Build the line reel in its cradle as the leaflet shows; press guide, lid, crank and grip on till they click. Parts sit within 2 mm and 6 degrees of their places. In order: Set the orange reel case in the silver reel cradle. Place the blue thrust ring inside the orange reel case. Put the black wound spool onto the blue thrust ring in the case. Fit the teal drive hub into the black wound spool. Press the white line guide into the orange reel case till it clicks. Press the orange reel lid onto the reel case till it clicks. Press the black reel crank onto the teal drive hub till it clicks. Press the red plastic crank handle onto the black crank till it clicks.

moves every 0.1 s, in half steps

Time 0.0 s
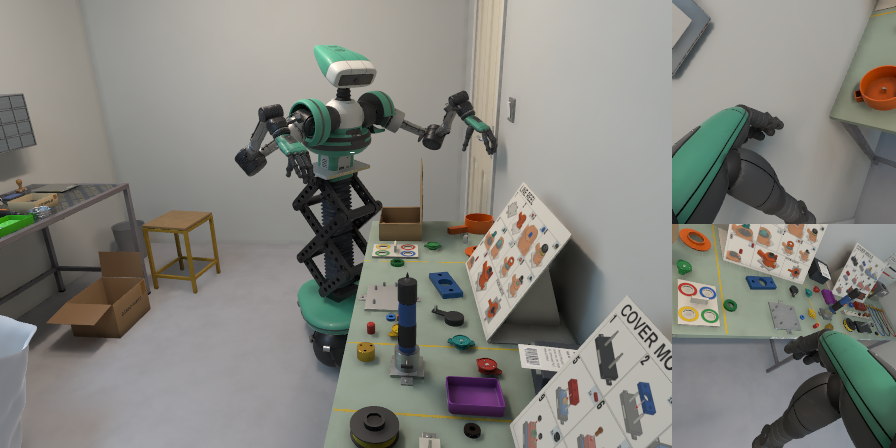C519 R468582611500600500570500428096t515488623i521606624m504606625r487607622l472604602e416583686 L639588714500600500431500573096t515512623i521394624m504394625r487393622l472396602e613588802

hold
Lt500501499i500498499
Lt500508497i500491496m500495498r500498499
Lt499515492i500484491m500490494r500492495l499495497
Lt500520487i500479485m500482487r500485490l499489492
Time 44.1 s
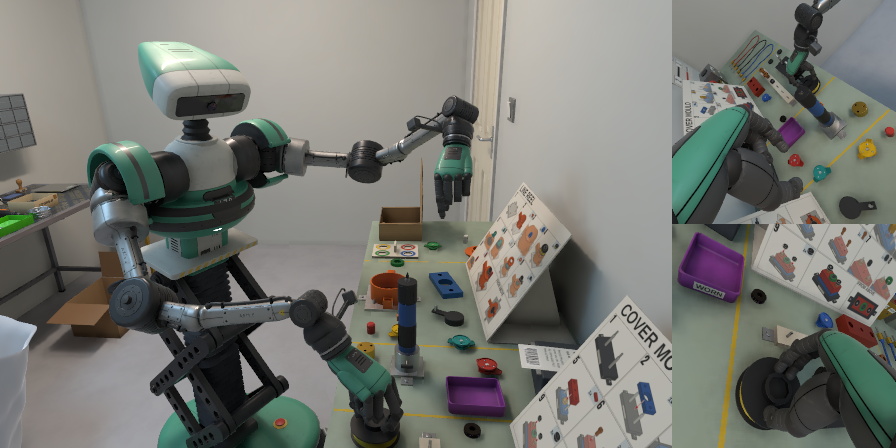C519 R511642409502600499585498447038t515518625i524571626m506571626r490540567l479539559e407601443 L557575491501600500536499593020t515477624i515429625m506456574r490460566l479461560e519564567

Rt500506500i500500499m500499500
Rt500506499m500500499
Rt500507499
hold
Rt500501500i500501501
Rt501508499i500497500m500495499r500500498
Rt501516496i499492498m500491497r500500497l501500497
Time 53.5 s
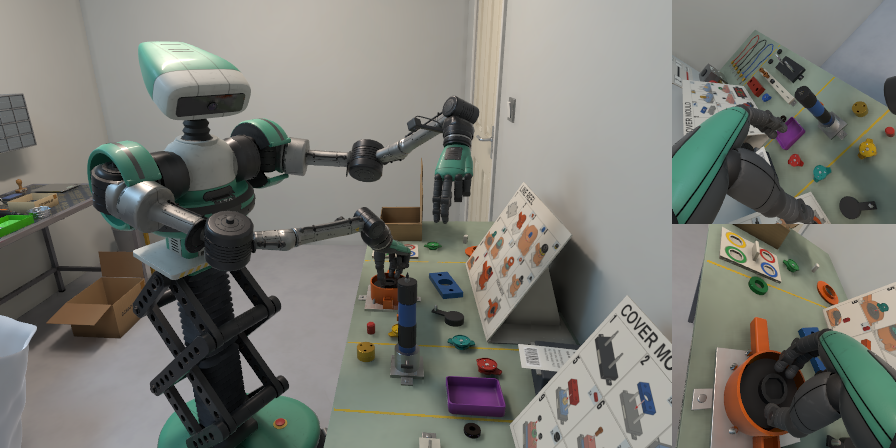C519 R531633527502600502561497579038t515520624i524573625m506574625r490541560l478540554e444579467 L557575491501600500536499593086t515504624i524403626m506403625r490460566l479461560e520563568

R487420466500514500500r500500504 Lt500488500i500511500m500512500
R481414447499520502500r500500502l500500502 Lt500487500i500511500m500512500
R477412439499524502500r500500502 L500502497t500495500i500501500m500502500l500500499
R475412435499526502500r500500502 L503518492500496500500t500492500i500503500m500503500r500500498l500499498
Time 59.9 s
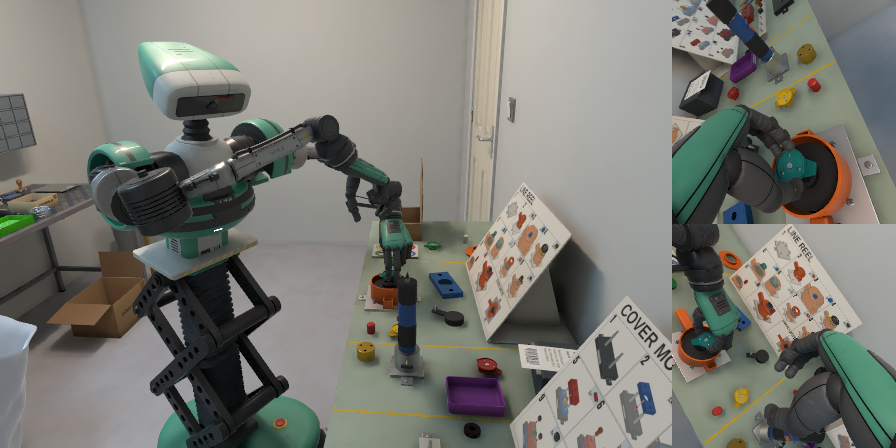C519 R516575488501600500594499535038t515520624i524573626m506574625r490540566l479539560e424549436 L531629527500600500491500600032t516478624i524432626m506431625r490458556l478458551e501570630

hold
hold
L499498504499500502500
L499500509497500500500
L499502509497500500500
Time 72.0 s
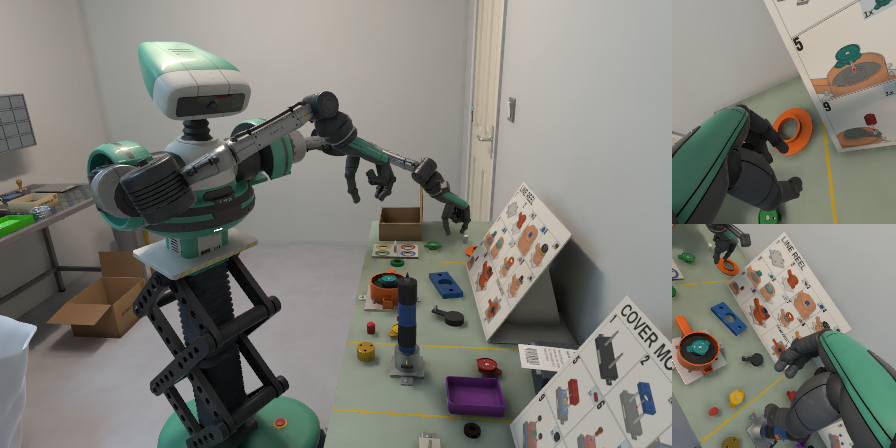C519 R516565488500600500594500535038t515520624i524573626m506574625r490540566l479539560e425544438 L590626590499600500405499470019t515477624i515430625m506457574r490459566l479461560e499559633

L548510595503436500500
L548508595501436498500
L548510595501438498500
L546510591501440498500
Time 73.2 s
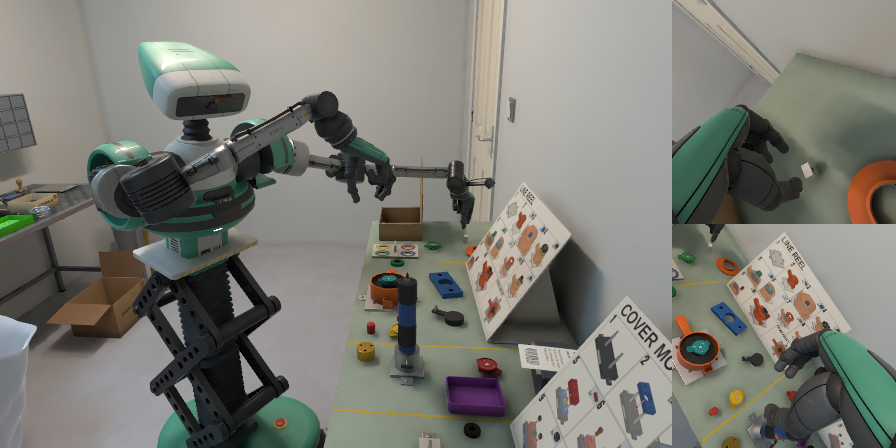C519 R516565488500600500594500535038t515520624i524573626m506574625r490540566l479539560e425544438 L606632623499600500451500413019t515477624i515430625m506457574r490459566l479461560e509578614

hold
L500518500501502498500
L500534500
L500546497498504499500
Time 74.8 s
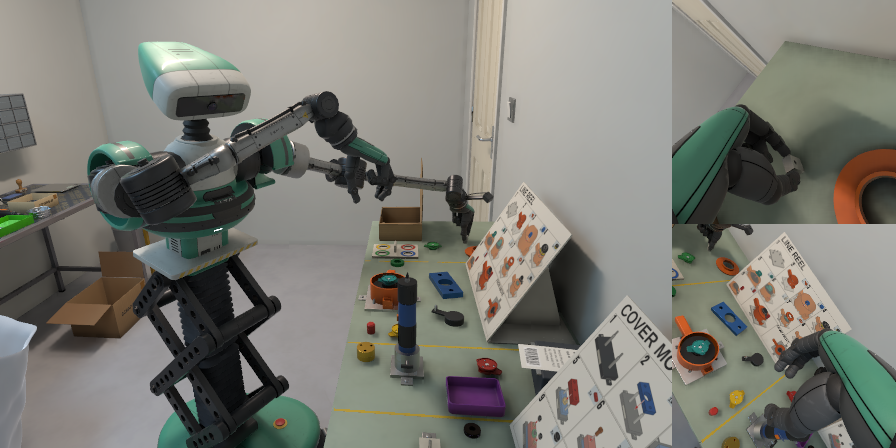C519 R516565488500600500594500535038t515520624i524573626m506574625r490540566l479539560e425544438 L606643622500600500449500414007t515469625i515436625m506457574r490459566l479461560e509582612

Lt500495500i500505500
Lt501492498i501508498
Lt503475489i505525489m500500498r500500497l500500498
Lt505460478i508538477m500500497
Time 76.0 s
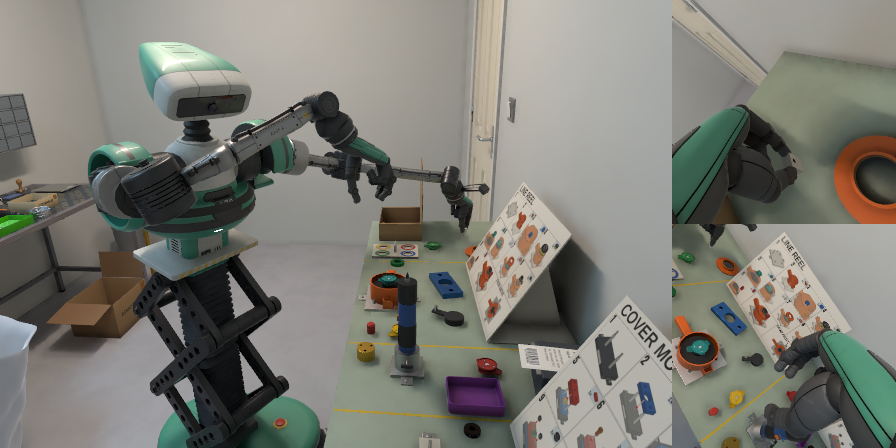C519 R516565488500600500594500535038t515520624i524573626m506574625r490540566l479539560e425544438 L602634616501600500443501418002t514463623i516438625m506456566r490459558l479460554e505577622

L438468412499528502500t507460476m500500497l500499498
L434470409499528502500m500499498r499499499
L434472409499528502500
L434472409499528502500
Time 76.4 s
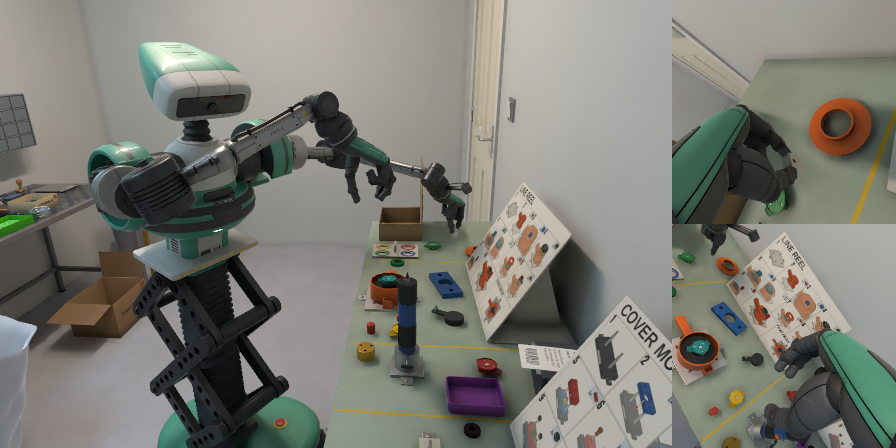C519 R516565488500600500594500535038t515520624i524573626m506574625r490540566l479539560e425544438 L591629600501600501430501428002t514463623i516438625m506456563r490458557l478459552e501568630

L436474410499530502500
L436476410499530502500
L434480409499528502500
L434484409499528502500
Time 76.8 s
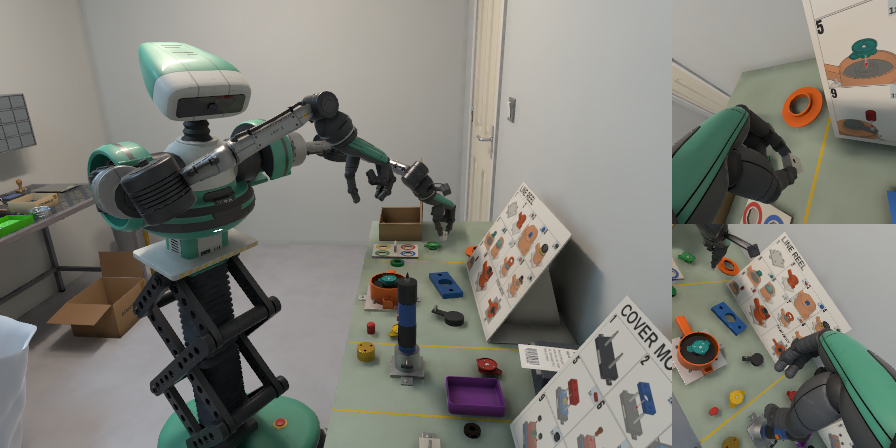C519 R516565488500600500594500535038t515520624i524573626m506574625r490540566l479539560e425544438 L576623580501600500416501446002t514463623i516438625m506455563r490458557l478459552e500563632

L436488408499530502500
L434492409499530502500
L434496409499528502500
L434498409500528500500e512542476
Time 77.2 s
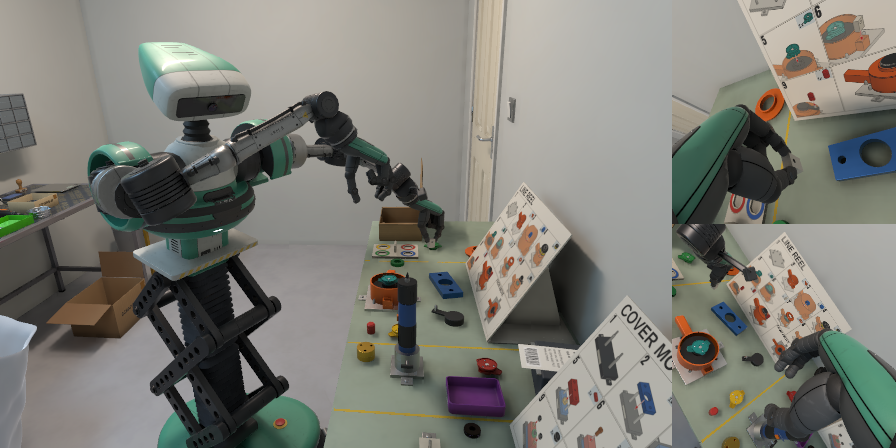C519 R516565488500600500594500535038t515520624i524573626m506574625r490540566l479539560e425544438 L563622562501600500407501463002t514463623i516438625m506455563r490458557l478459552e501568630

L436500408500530500500e514546470
L436500408500530500500
L433502408499528502500t508460477r500499499l500499499
L434500409499528502500
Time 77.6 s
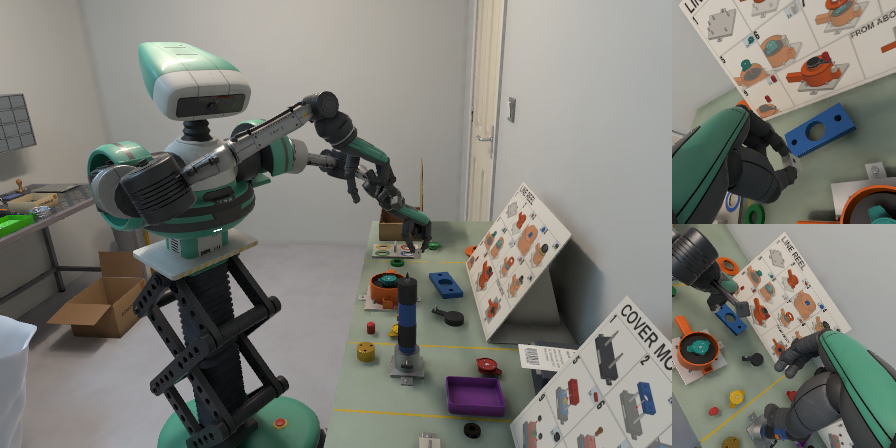C519 R516565488500600500594500535038t515520624i524573626m506574625r490540566l479539560e425544438 L551622546501600500402501481002t514463623i516438625m506455563r490458557l478459552e504579623

L434500409499528502500
L433500411500530500500
L433500411500530500500
L434500409500528500500e513538430
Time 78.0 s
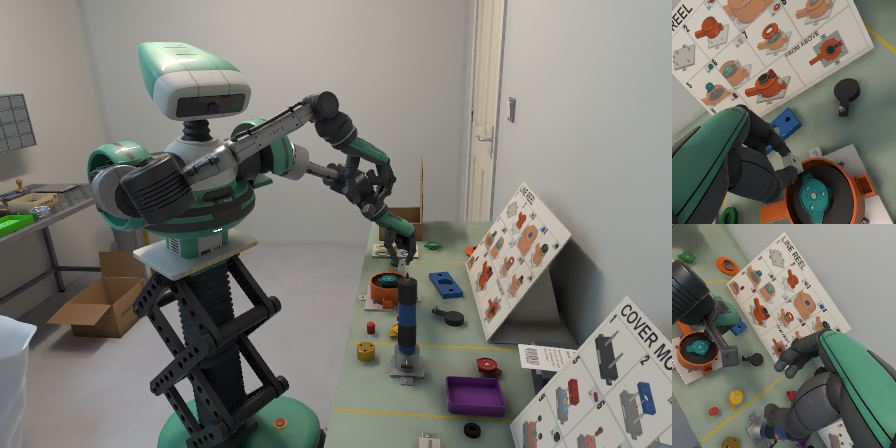C519 R516565488500600500594500535038t515520624i524573626m506574625r490540566l479539560e425544438 L536622526501600500400501503002t515463623i516438625m506455563r490457556l478458551e506589611

L444516421499524502500
L461542445499518502500
L478560472499510502500
L490556490
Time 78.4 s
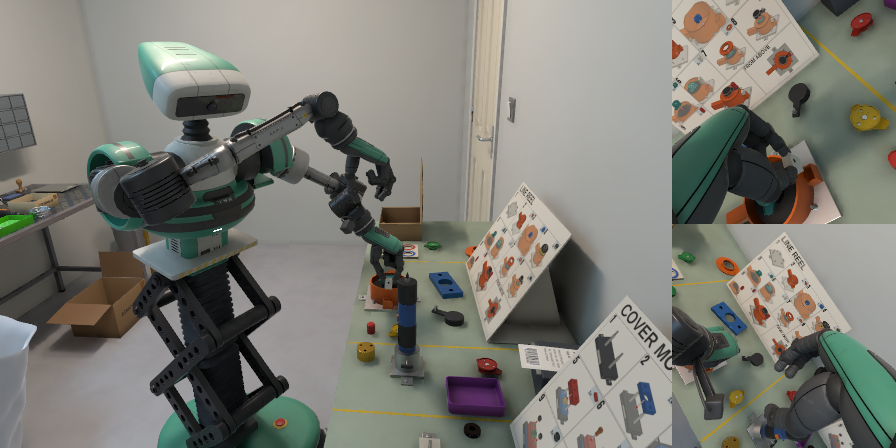C519 R516565488500600500594500535038t515520624i524573626m506574625r490540566l479539560e425544438 L528627514500600500401500516002t515463623i516438625m506455563r490457556l478458551e506595602

L498538499
L500516500
L500504500
Li510545471
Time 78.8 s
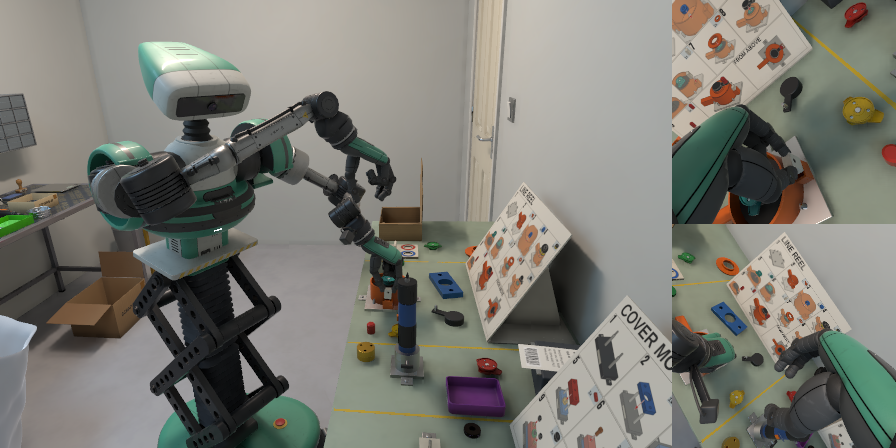C519 R516565488500600500594500535038t515520624i524573626m506574625r490540566l479539560e425544438 L528633513500600500401500516002t515463623i516438625m506455563r490457556l478458551e505597603

hold
hold
L499500504500498497500
L500502507501496496500
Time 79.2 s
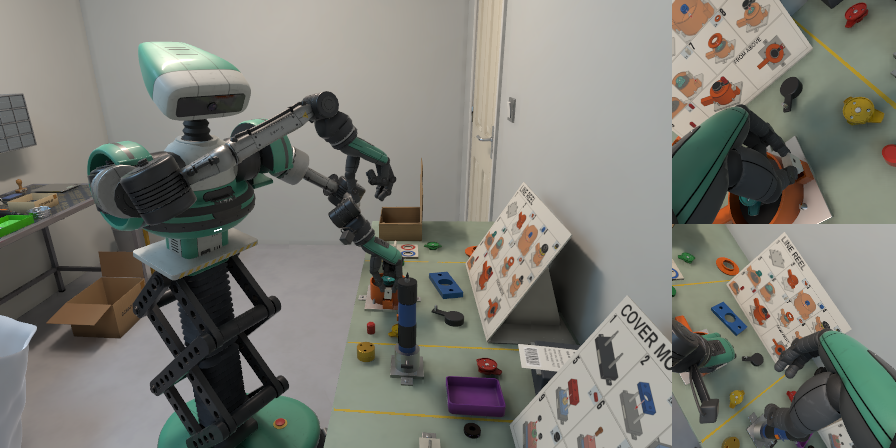C519 R516565488500600500594500535038t515520624i524573626m506574625r490540566l479539560e425544438 L528634513500600500401501516002t515463623i515438625m506455563r490457556l478458551e505597603

L499502509499494494500
L499502509
L498506506500496497500
L500508503
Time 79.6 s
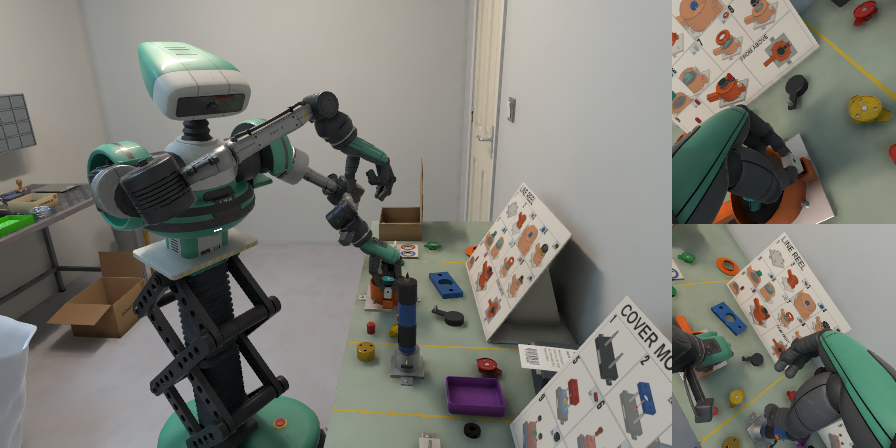C519 R516565488500600500594500535038t515520624i524573626m506574625r490540566l479539560e425544438 L528634515503600499401503513002t515463623i515438625m506455563r490457556l478458551e504597604

L500510500
L500510500
L498510499
L499512502
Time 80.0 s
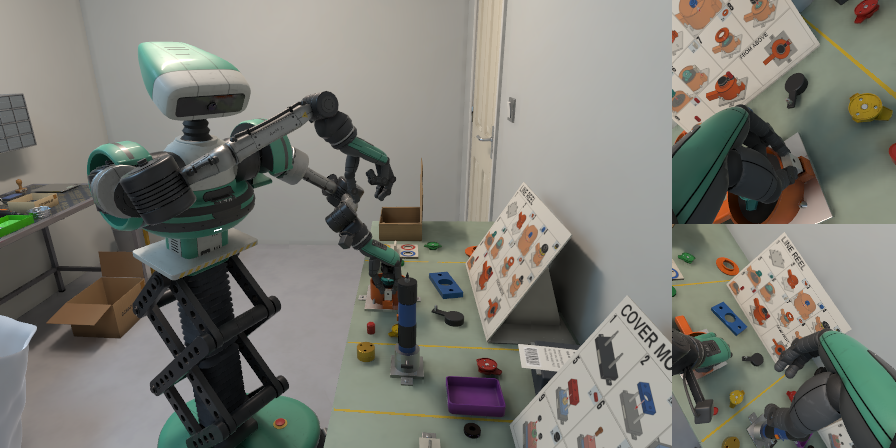C519 R516564488500600500594500535038t515520624i524573626m506574625r490540566l479539560e425544438 L528636515504600499401504512002t515463623i515438625m506455563r490457556l478458551e504598604

L499516502
L502500501
hold
hold
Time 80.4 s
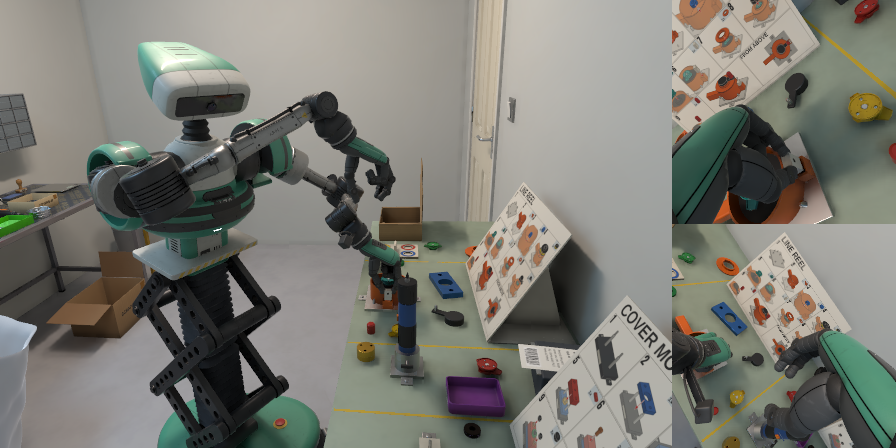C519 R516565488500600500594500535038t515520624i524573626m506574625r490540566l479539560e425544438 L528636515504600499401504512002t515463623i515437625m506455563r490457556l478458551e504598604

hold
hold
hold
hold
L497502500
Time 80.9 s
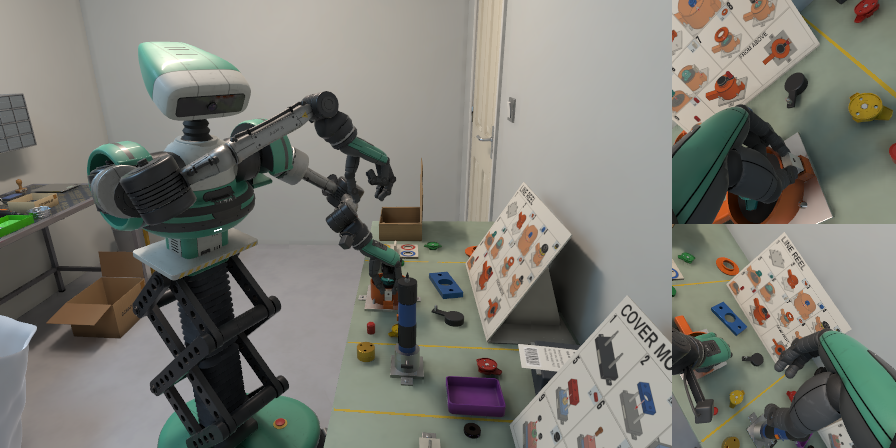C519 R516565488500600500594500535038t515520624i524573626m506574625r490540566l479539560e425544438 L528636515503600499401504512002t515463623i515437625m506455563r490457556l478458551e504598604

L497504500
L497508500t507461478
L499508502
L499510502
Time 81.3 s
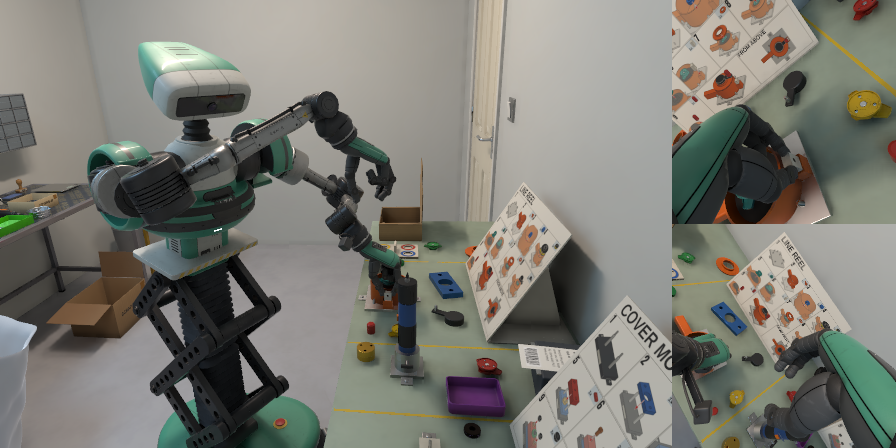C519 R516565488500600500594500535038t515520624i524573626m506574625r490540566l479539560e425544438 L527637515503600499401504512002t516463623i515437625m506455563r490457556l478458551e504598604

L500510500
L500510500
L500508500
hold
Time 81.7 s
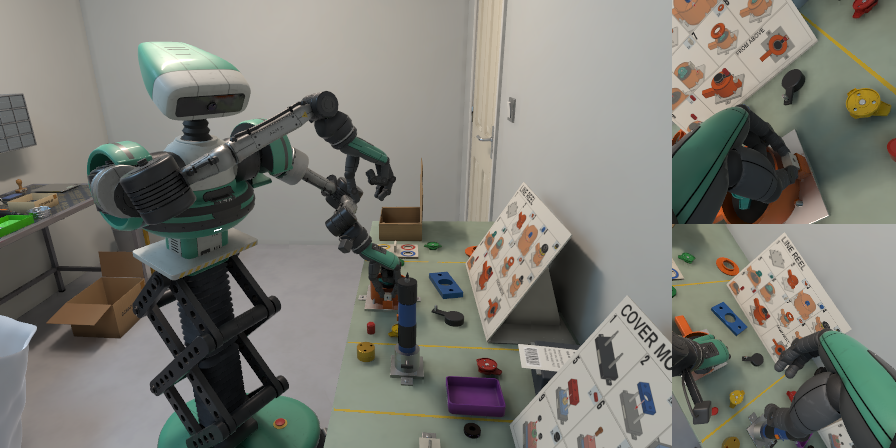C519 R516564488500600500594500535038t515520624i524573626m506574625r490540566l479539560e425544438 L527638515504600499401504512002t516463623i515437625m506455563r490457556l478458551e503598604

L500508500
hold
L500500500
hold
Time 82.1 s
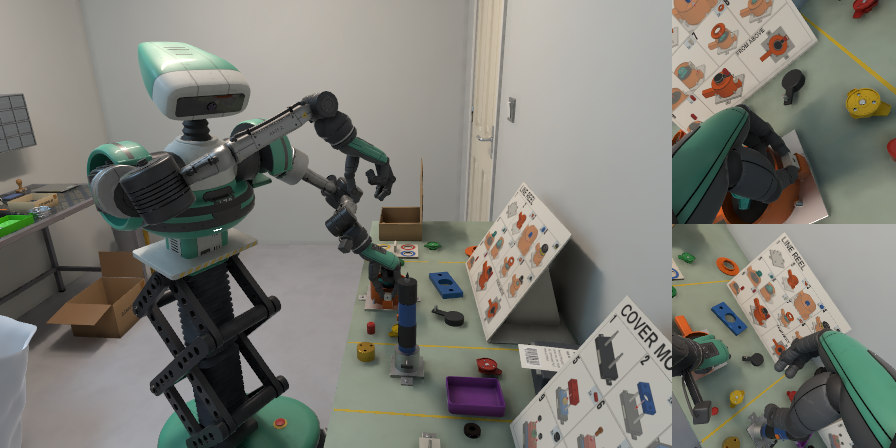C519 R516565488500600500594500535038t515520624i524573626m506574625r490540566l479539560e425544438 L527638515504600499401504512002t516463623i515437625m506455563r490457556l478458551e503598604

hold
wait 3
L500502500
L500506500
L500510500
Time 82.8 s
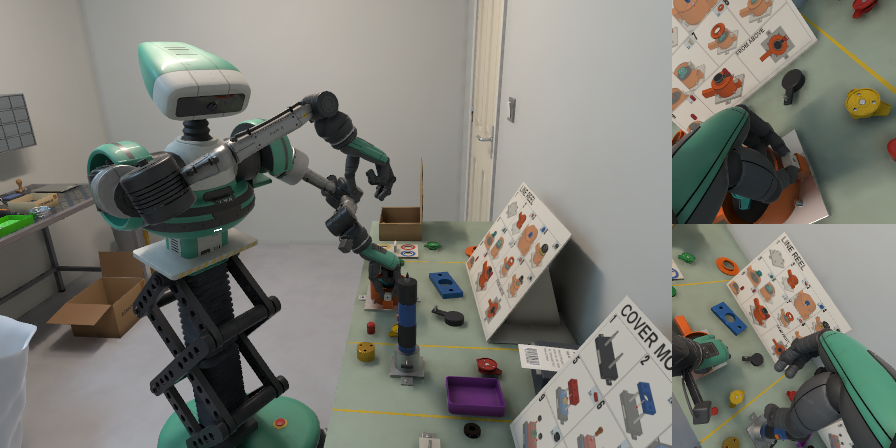C519 R516565488500600500594500535038t515520624i524573626m506574625r490540566l479539560e425544438 L527638515504600499401504512002t516463623i515437625m506455563r490457556l478458551e503598604

L499514502
L499518502
L500522500
L500526500t506462478
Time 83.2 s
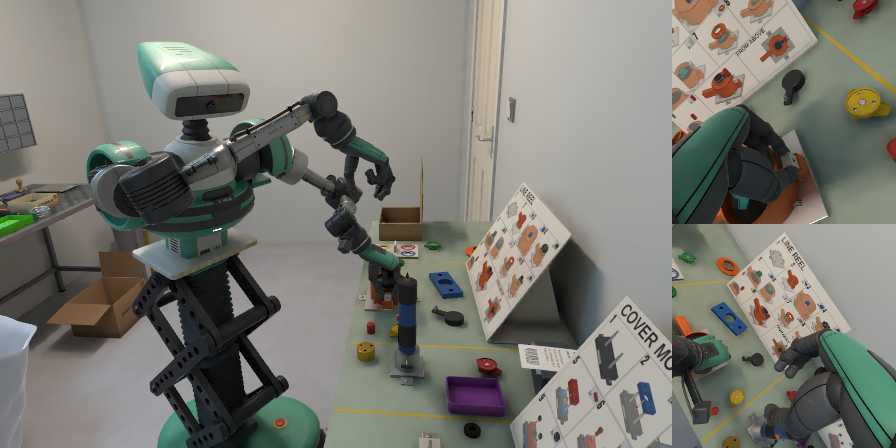C519 R515564488500600500594500535038t515520624i524573626m506574625r490540566l479539560e425544438 L527639515504600499401505512002t515463623i515437625m506455563r490457556l478458551e503599604

L499528502t506459475i510544473
L499532502
L500536503
L502540504
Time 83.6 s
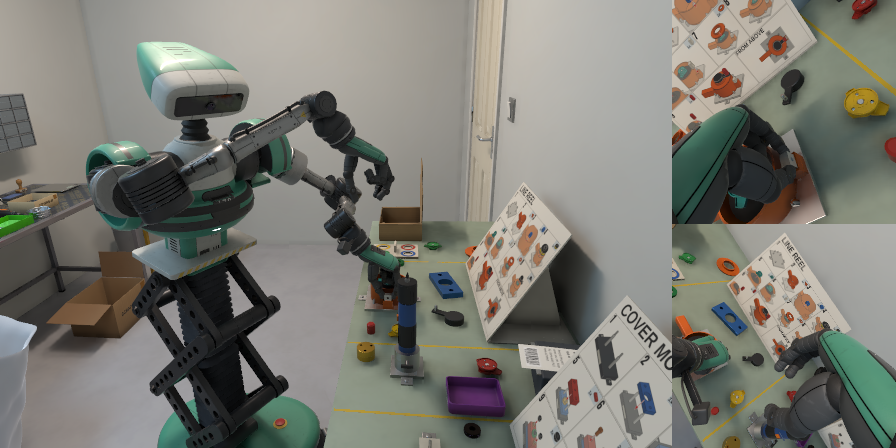C519 R515564488500600500594500535038t515520624i524573626m506574625r490540566l479539560e425544438 L527639515505600498401505512001t514462622i515436625m506455563r490457556l478458551e503599604

L502542504
L503546502
L506500499500500503500
L504500501502500504500
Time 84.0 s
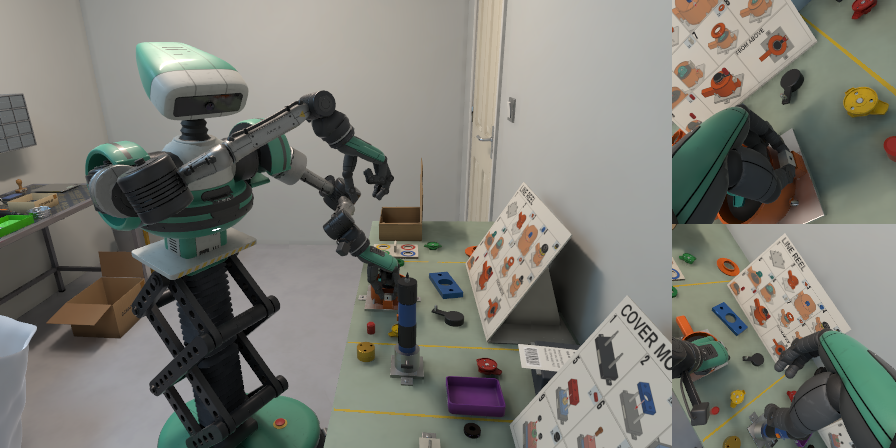C519 R515564488500600500594500535038t515520624i524573626m506574625r490540566l479539560e425544438 L527639515505600498401505512000t514460622i515435625m506455563r490457556l478458551e503599605

hold
hold
hold
hold
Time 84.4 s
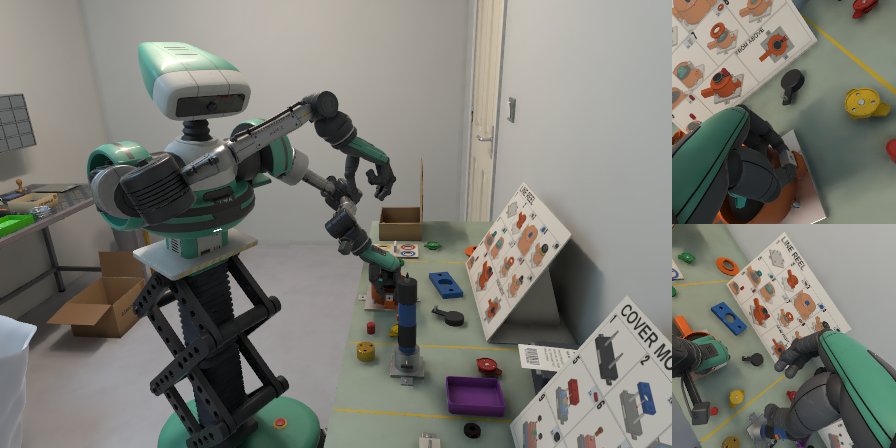C519 R516564488500600500594500535038t515520624i524573626m506574625r490540566l479539560e425544438 L528639515505600499401505512000t514460622i515434625m506455563r490457556l478458551e503599604

L500500500500500500500
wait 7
Lt504470484i507537483
Lt501489496i502514496
Lt500501500i500499500
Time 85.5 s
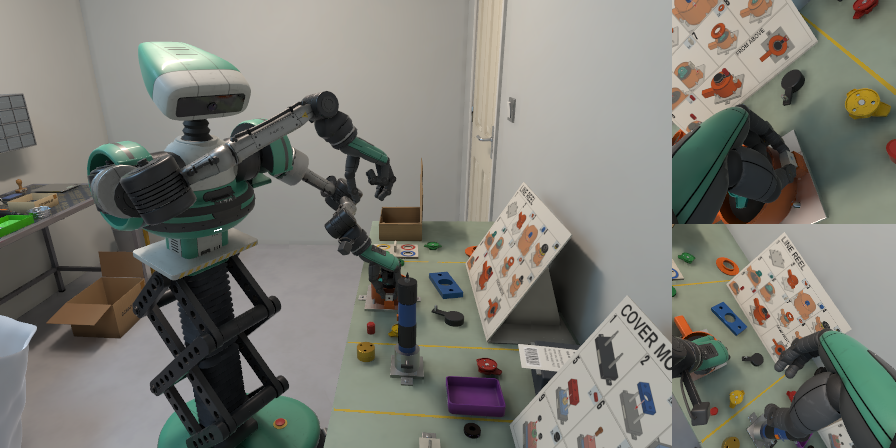C519 R516565488500600500594500535038t515520624i524573626m506574625r490540566l479539560e425544438 L528639515505600499401505512002t514462623i515435625m506455563r490457556l478458551e503599604

Li500498500
L500500500t500501500i500498500
Lt500501500i500498500
L500496500t500502500i500498500
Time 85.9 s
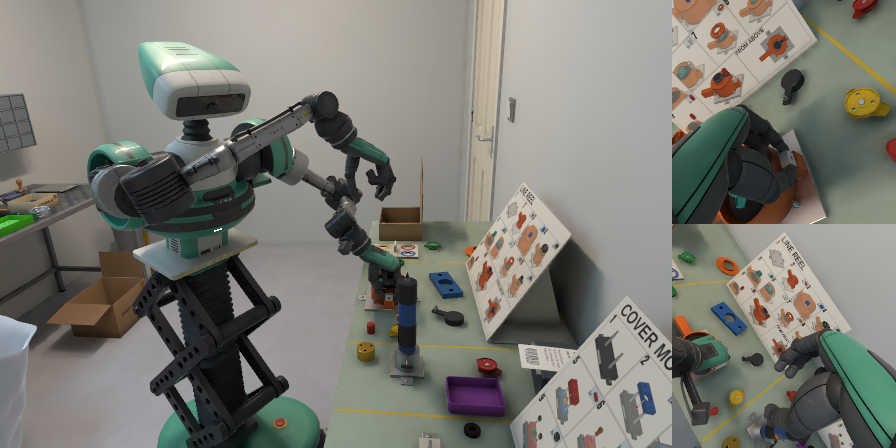C519 R516565488500600500594500535038t515520624i524573626m506574625r490540566l479539560e425544438 L527639515505600499401505512006t514464623i515431625m506455563r490457556l478458551e503599604

L499484502500502503500t500501499
L499468502t500502500i500501500m500500501
L499456502t501507501m500501505r500501502l500501501
L499454502t501508502i500502500m500500506r500502506l501502505
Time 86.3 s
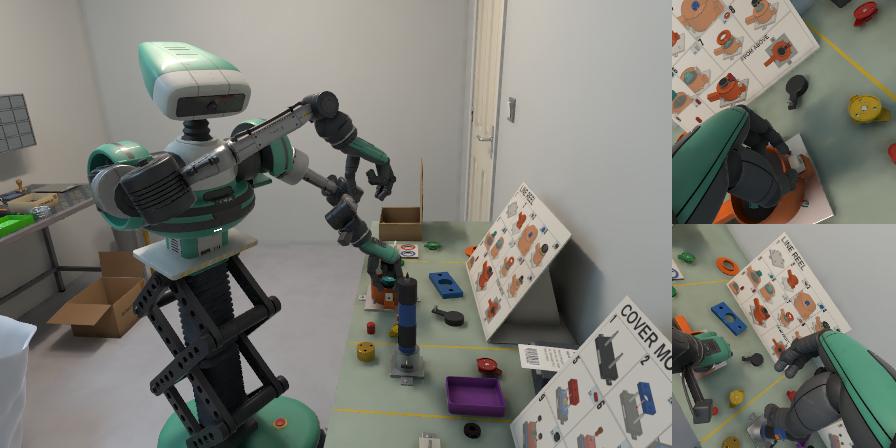C519 R516565488500600500594500535038t515520624i524573626m506574625r490540566l479539560e425544438 L527633515503600499401504513010t515469623i515431625m506456566r490458557l478459552e504598604

L500468500i500502500m500500506r500501505l500502504
L500484500t500503501m500499504r500501503l501501506
L500498500i500501500m500500502r500502503l501501504
Lt500501500m500500502r500502503
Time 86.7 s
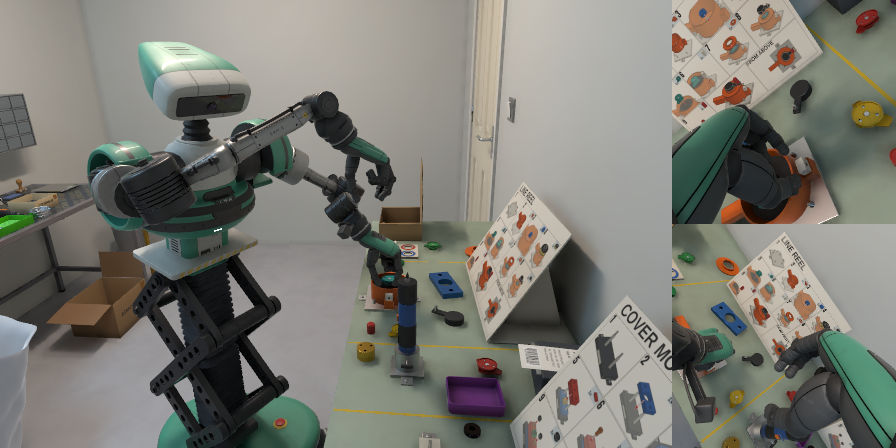C519 R516565488500600500594500535038t515520624i524573626m506574625r490540566l479539560e425544438 L527630515503600499401504513014t515473624i515433625m506456571r490460562l479461558e504597604

Lr500500502l500500502
Lt500502500i500498501m500500502l500500501
Lt500509502i500489502m499500512
R500500500 Lt500523502i503477502m498488534r500500501
Lt500532500i506470499m497460548
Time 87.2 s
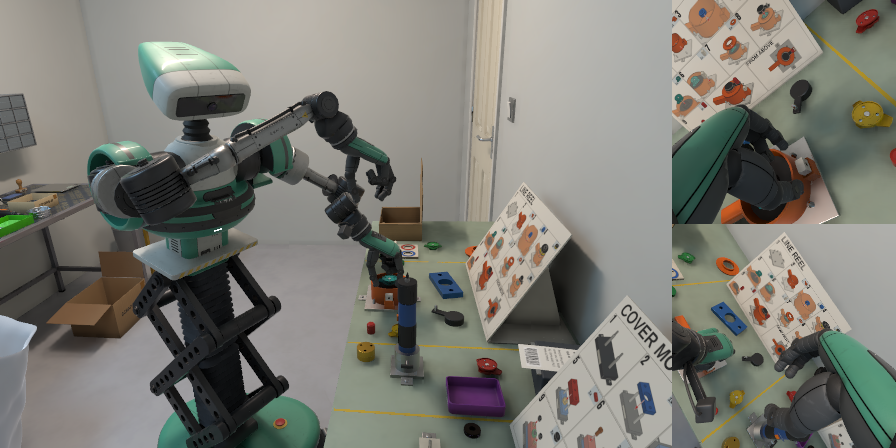C519 R516565488500600500594500535038t515520624i524573626m506574625r490540566l479539560e425544438 L527630515503600499401504513032t515484626i516420628m506455589r490460564l478461559e504597604

Lt501528497i505476497m499446538r500500502
Li506486497m502452516
Lt500507498m503474501
hold
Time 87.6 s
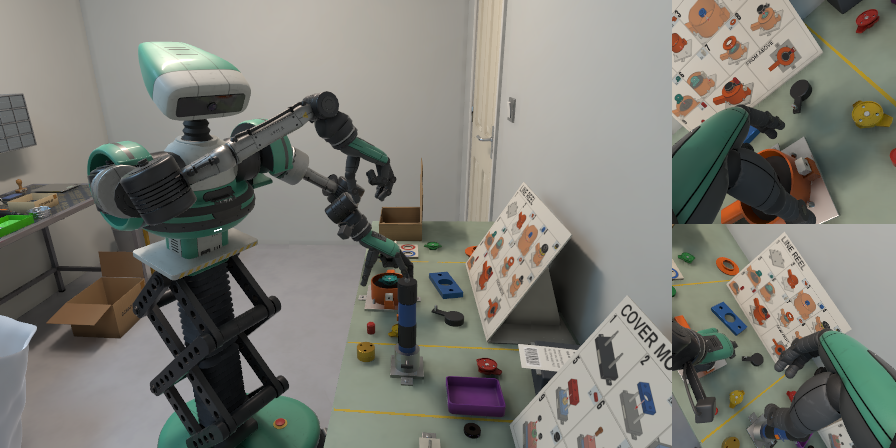C519 R516565488500600500594500535038t515520624i524573626m506574625r490540566l479539560e425544438 L527630515503600499401504513096t515511623i523395625m506397626r490460566l478461560e504597604

hold
Lm500499500
hold
L500496503t500492501i500505501m500505500
L510482510500498500500t500487501i500511501m500510500
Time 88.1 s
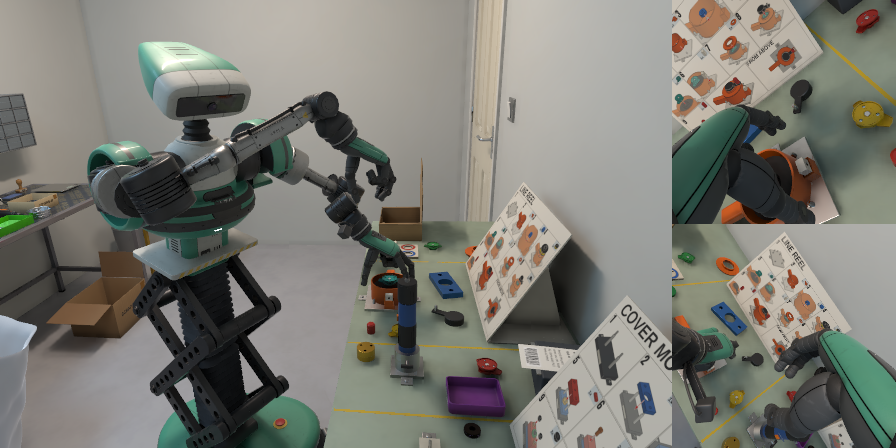C519 R516565488500600500594500535038t515520624i524573626m506574625r490540566l479539560e425544438 L527629515503600499401504513095t515507624i524399625m507397625r490460566l478461560e504597604

L522462521t500485501i500514501m500513501
L536436533500496500500t500493500i500511499m500513500
L545418544t500494500i500503500m500505500
L551408549502496501500i500503500m500505500
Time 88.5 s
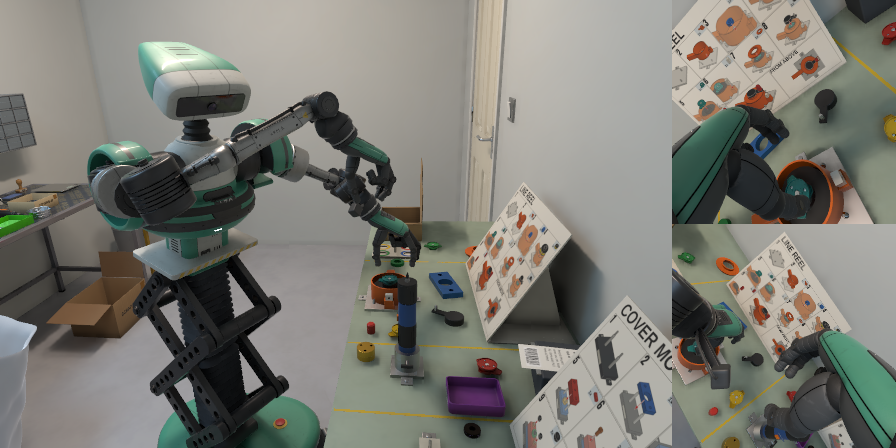C519 R516565488500600500594500535038t515520624i524573626m506574625r490540566l479539560e425544438 L535616522503600499401504511070t515495624i524410625m506410625r490460566l478461560e506591608

L552408551502496501500t500494500m500502500e514444532
L553406550500494500500t500488500i500506500m500505500r500499498l500500498
L555406551500494500500t500498500i500501500m500502500r500499500l501500500
L553406550t500504500i500499500m500499500r500500501
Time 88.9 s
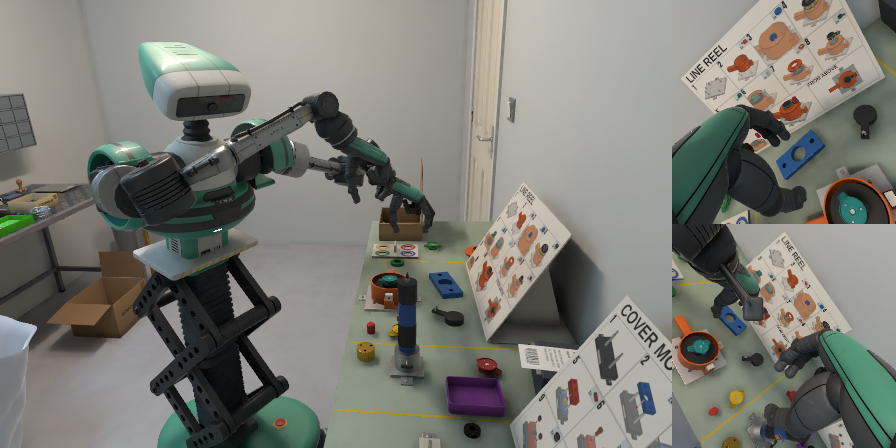C519 R516565488500600500594500535038t515520624i524573626m506574625r490540566l479539560e425544438 L546598532503600499400503507059t515488624i524414626m506414625r490459565l479461559e508581614

L552406551500496500500m500499500l500500501
L555408554500496500500m500499500
L558414556502494501500
L564424562502494501500
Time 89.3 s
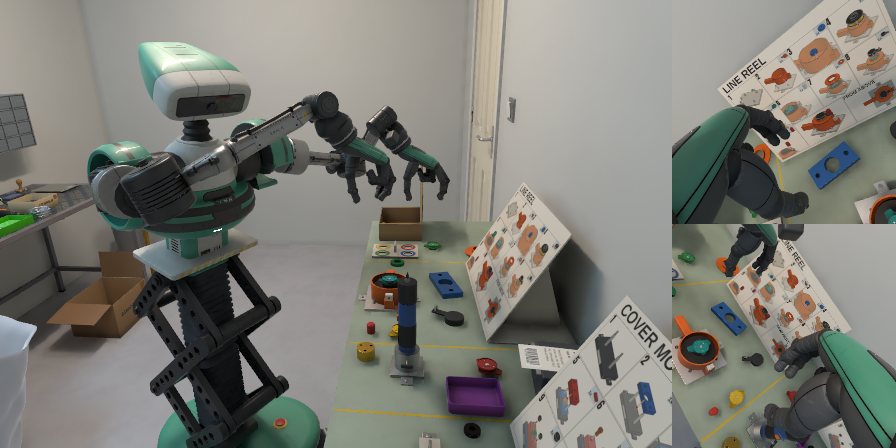C519 R516565488500600500594500535038t515520624i524573626m506574625r490540566l479539560e425544438 L557580543502600500400502504066t515493624i524413626m506413625r490460566l478461560e509574617

L569436569500494500500
L577450574500494500500
L579464578500492500500
L583478581500492500500
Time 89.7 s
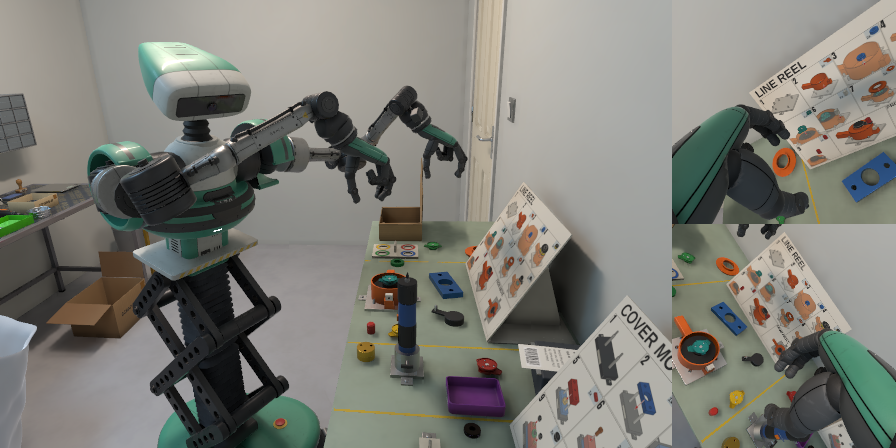C519 R516565488500600500594500535038t515520624i524573626m506574625r490540566l479539560e425544438 L572571558501600500400501499066t515493624i524413626m506413625r490460566l478461560e509569620

L584488582500492500500e493478517
L586496583501492498500e496484509
L586500583501492498500
L584502582501492498500
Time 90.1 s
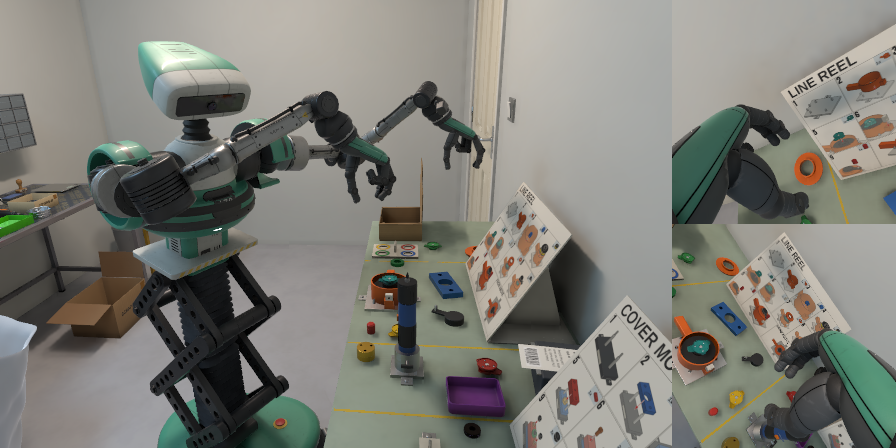C519 R516565488500600500594500535038t515520624i524573626m506574625r490540566l479539560e425544438 L589570575501600500400501494066t515493624i524413626m506413625r490460566l478461560e508566621

L584504582501492498500
L584514579501492498500
L580532574503494500500
L569558566503494500500
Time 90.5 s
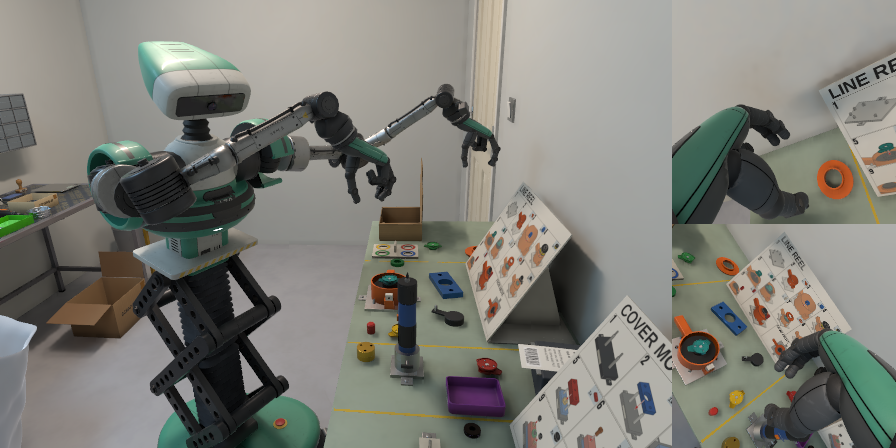C519 R516565488500600500594500535038t515520624i524573626m506574625r490540566l479539560e425544438 L606574591500600500401500490066t515493624i524413626m506413625r490460566l478461560e511566616

L553582553
L536604533501496498500
L518614516
L507620505
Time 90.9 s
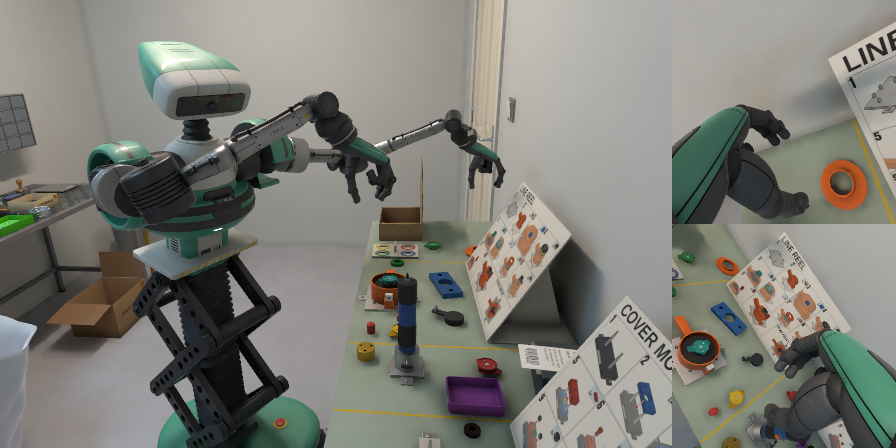C519 R516565488500600500594500535038t515520624i524573626m506574625r490540566l479539560e425544438 L612594597500600501401500488066t515493624i524413626m506413625r490460566l478461560e510570617

L502618501e480524525
L500618500
L499616502
L498614499
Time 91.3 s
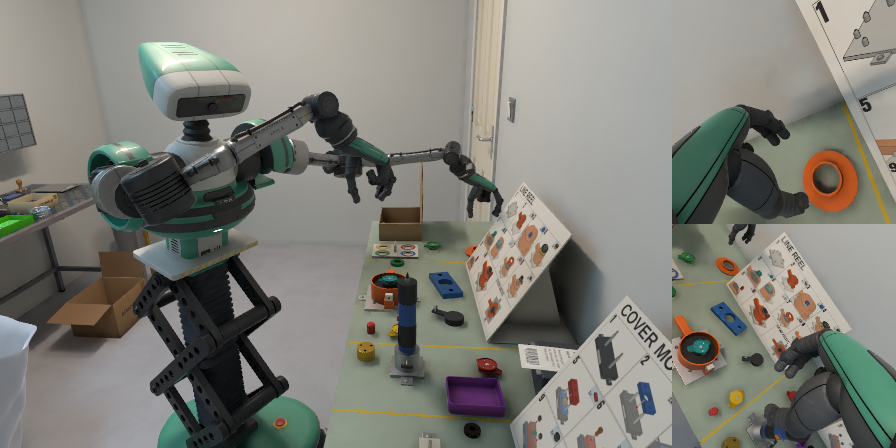C519 R516565488500600500594500535038t515520624i524573626m506574625r490540566l479539560e425544438 L612615597500600501401500488066t515493624i524413626m506413625r490460566l478461560e507575620

L498606499
L498582499
L500554500
L500524500
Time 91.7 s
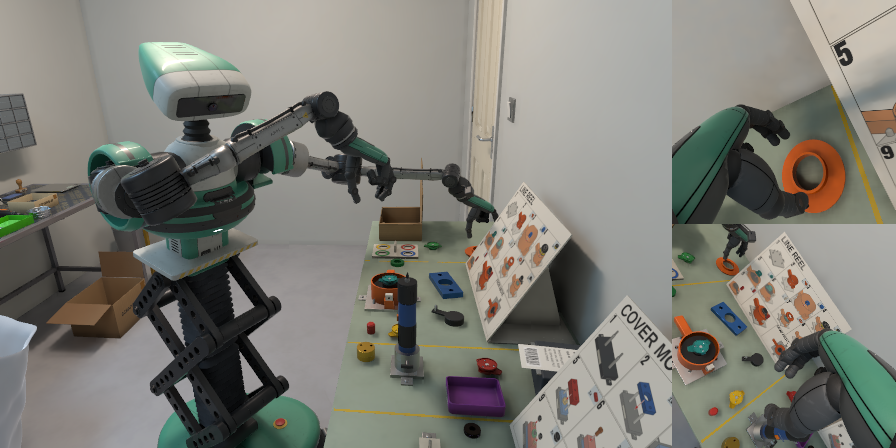C519 R516565488500600500594500535038t515520624i524573626m506574625r490540566l479539560e425544438 L612633597500600500401500488066t515493624i524413626m506413625r490460566l478461560e506581619

hold
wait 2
L500500500
L500504500
L499520502500500497500
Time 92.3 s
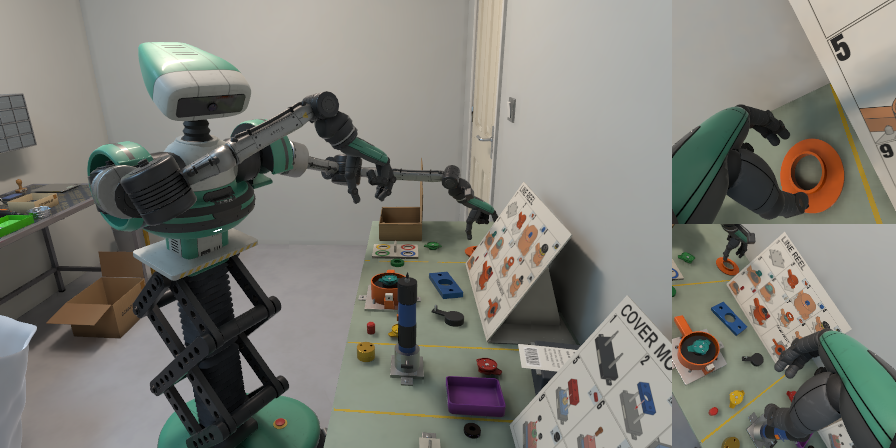C519 R516565488500600500594500535038t515520624i524573626m506574625r490540566l479539560e425544438 L612634597500600501401500488066t515493624i524413626m506413625r490460566l478461560e506581618

L498536503
L499546502
L500544500
L500536500
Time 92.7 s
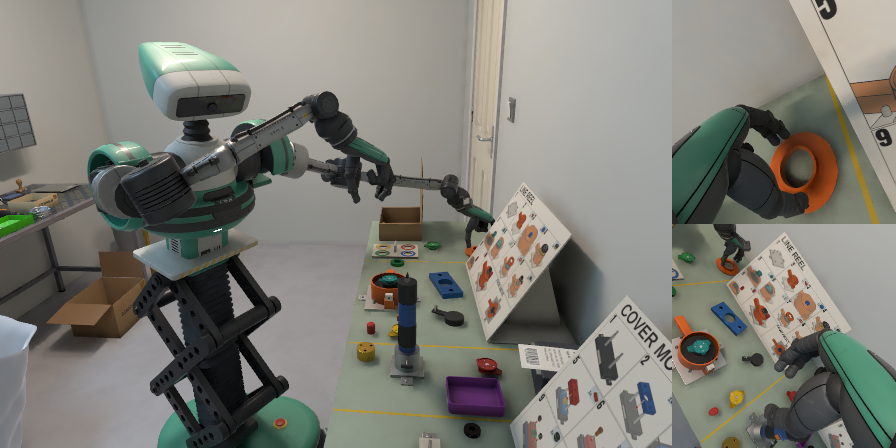C519 R516565488500600500594500535038t515520624i524573626m506574625r490540566l479539560e425544438 L612642597501600500401501488066t515493624i524413626m506413625r490460566l478461560e505584617

L499524502501498498500
hold
hold
L500502500t500499500m500501500
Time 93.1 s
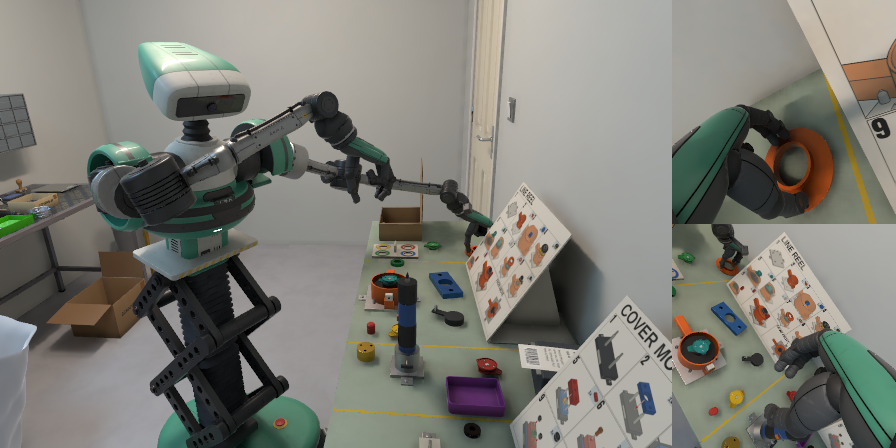C519 R516565488500600500594500535038t515520624i524573626m506574625r490540566l479539560e425544438 L612645598502600501401502487066t515493624i524413626m506413625r490460566l478461560e505585616

Lt500495500i500504500m500505500
hold
Li500504500m500505500
Lt500495500i500505500m500505500
Lt500495500i500505500m500505500
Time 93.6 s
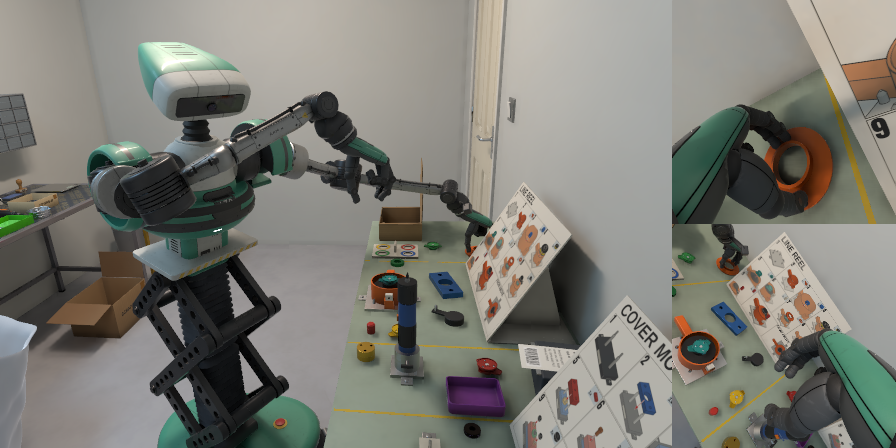C519 R516565488500600500594500535038t515520624i524573626m506574625r490540566l479539560e425544438 L612645597502600501401502487058t515491624i524418626m506419625r490460566l478461560e505585616

Lt500495500i500505500m500499500
Lt500495500i500499500m500499500
Lt500495500
Lt500496500i500503500m500503500r500500499
